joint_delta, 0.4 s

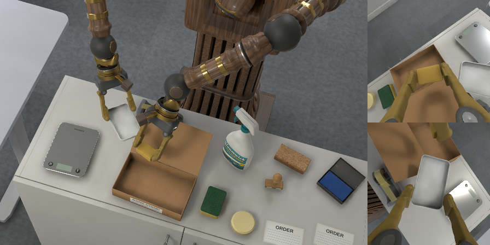R joints 130 28 11 109 -13 -6 -51, 504 -234 135, 33 33 -88, 71 -71 0, 67. L joints 108 -14 45 65 -84 -36 -115, 603 -107 155, 52 -18 -84, -33 -95 0, 52. Torso joints 337. Camera 1283 116 1483, -51 -10 -85, -32 94 8

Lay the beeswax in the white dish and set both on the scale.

R502500499501500499500492 L535507599557526497333496 T499
